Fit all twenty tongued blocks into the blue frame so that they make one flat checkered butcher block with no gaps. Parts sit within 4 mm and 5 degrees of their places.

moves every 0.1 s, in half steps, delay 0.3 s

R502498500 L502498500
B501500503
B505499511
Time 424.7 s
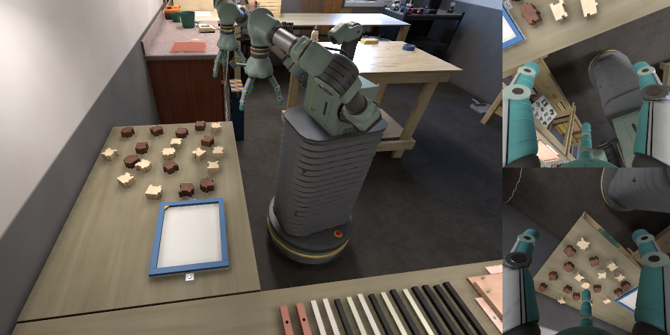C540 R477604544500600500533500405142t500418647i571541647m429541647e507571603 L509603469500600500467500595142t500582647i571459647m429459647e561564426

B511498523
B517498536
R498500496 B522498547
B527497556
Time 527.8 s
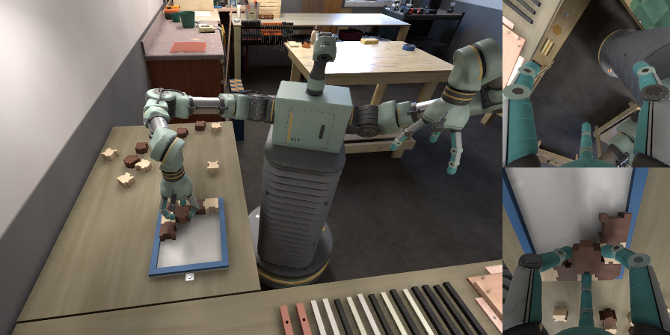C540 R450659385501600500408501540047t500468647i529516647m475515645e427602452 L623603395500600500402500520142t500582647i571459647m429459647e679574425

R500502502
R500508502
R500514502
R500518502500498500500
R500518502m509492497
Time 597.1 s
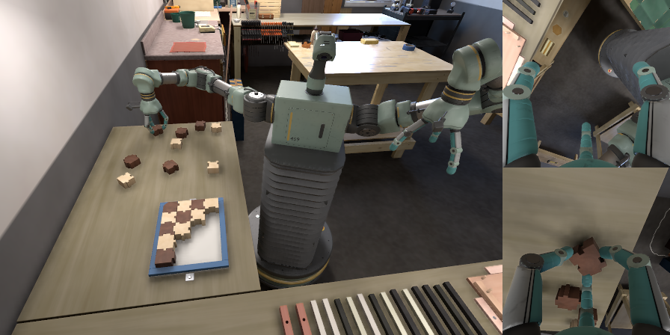C540 R390667520500600500526500596047t500469647i526515646m473517647e447622559 L623603395500600500402500520142t500582647i571459647m429459647e679574424

R536446418500534500500
R548462385500548500500e463482461
R558480362500558500500e453496451
R562490352500562500500e442500434
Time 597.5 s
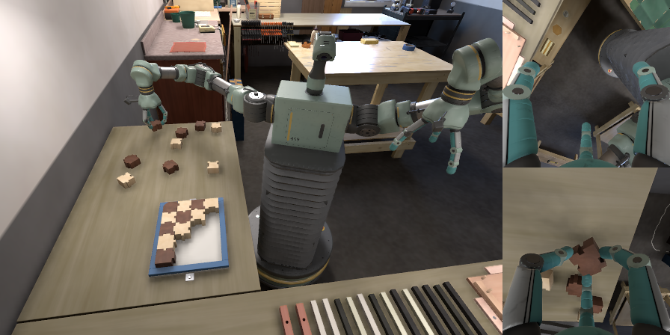C540 R391659517500600500530500595047t500469647i526515646m472517647e446617557 L623603395500600500402500520142t500582647i571459647m429459647e679574424

R565494346500564500500e435510421
R565496346500566500500i487493495m514487494e432508409
R565496344498566500500e431508395
R565498344498566500500e430516379
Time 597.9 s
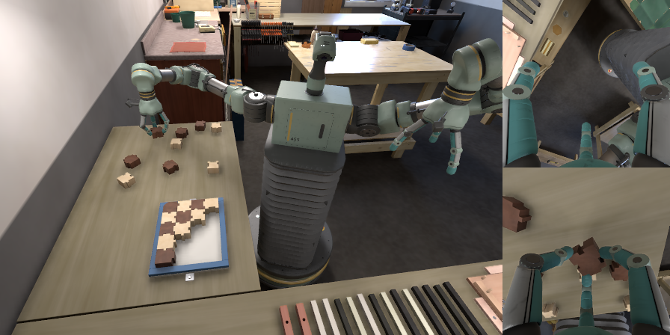C540 R401654492499600501561500579047t500469647i526515646m472517647e439616550 L623603395500600500402500520142t500582647i571459647m429459647e679574424

R565498344498566500500e433520363
R565496344498566500500
R565496346500566500500
R565496346500566500500
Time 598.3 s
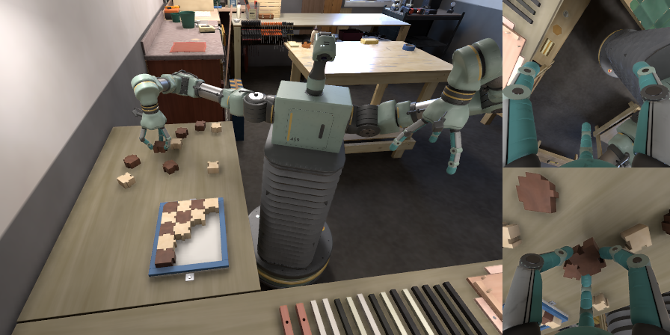C540 R412654465500600501586500551047t500469647i526515646m472516647e427617533 L623603395500600500402500520142t500582647i571459647m429459647e679574425

R565496346500566500500
R565496344498566500500
R565496344498566500500e501498334
R565498344498566500500e513494339
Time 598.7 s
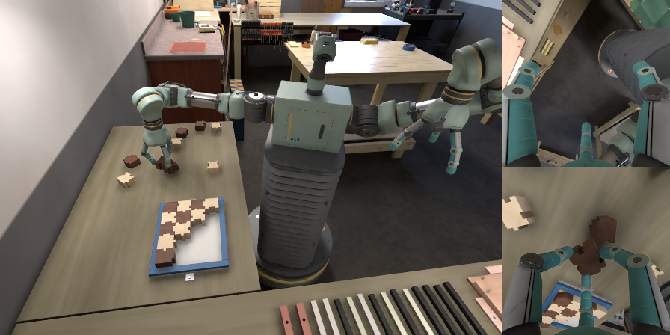C540 R421654442500600501598500519047t500469647i526515646m472516647e418619507 L623603395500600500402500520142t500582647i571459647m429459647e679574425

R565496344498566500500e527486337
R565496344498566502500e539480342
R565496346498566502500e551478345
R565496346498564502500e562480350
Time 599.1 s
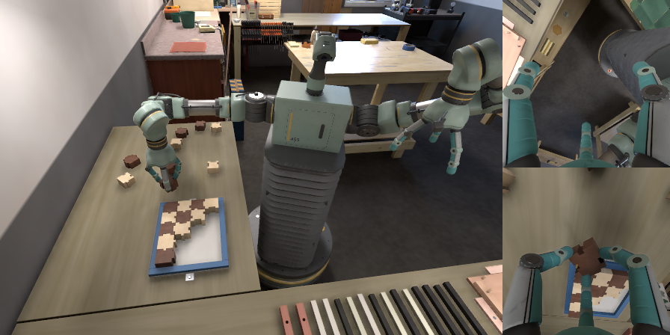C540 R433654411500600501597500476047t500469647i526515646m472516647e417619479 L623603395500600500402500520142t500582647i571459647m429459647e679574425

R562500350498562500500e572486357
R558504358498560500500
R548510385498550500500
R536516416498536500500
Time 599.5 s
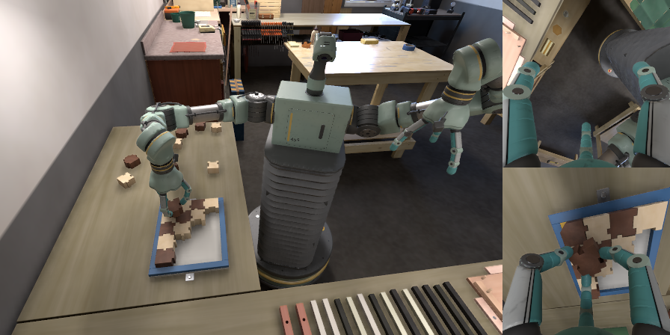C540 R444654384500600501581501442047t500469647i526515646m472516647e425615452 L623603395500600500402500520142t500582647i571459647m429459647e679574425

R519516453498522500500e535504456
R507510480e517498479
hold
R500498502
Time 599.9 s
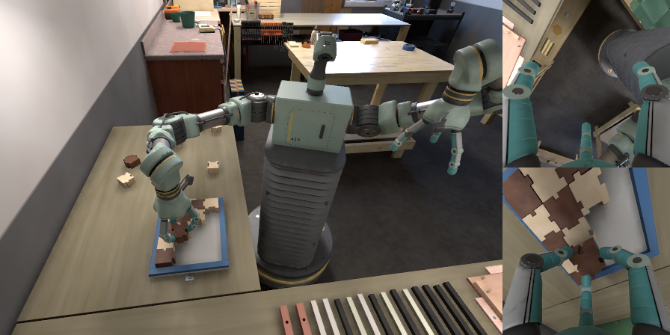C540 R452656365500600501562501422047t500469647i526515646m472516647e437615433 L623603395500600500402500520142t500582647i571459647m429459647e679574425

Ri489492495m515488493
hold
hold
hold
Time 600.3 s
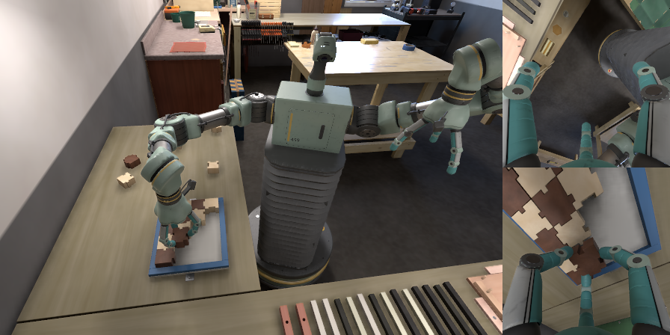C540 R453658363500600500560500420047t500469647i526515646m472516647e439614431 L623603395500600500402500520142t500582647i571459647m429459647e679574425

hold
R498498504
hold
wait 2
R502498502502498502500
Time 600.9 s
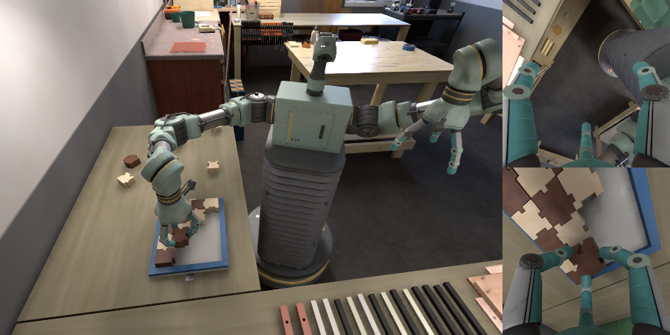C540 R452658363500600500560500420047t500469647i526515646m472516647e439615431 L623603395500600500402500520142t500582647i571459647m429459647e679574425

R502500502502496502500
R502500500502496502500i489493496
hold
hold
hold
